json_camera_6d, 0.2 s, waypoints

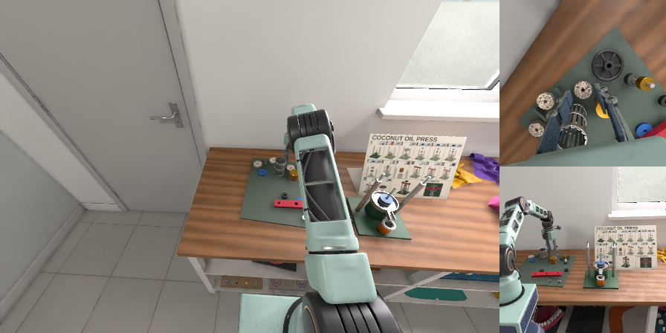R 217 -22 975, 5 65 76, 80 42 -42, 52. Base. Camera 737, 0 -70 -71
{"arm": {"position": [0.217, -0.022, 0.975], "rotation": [0.595, -0.628, 0.502, 0.802, 0.425, -0.419], "gripper": 0.052}, "base": [0.000, 0.000, 0.000]}

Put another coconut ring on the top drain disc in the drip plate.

{"arm": {"position": [0.218, -0.010, 0.989], "rotation": [0.595, -0.629, 0.500, 0.802, 0.426, -0.418], "gripper": 0.052}, "base": [0.000, 0.000, 0.000]}
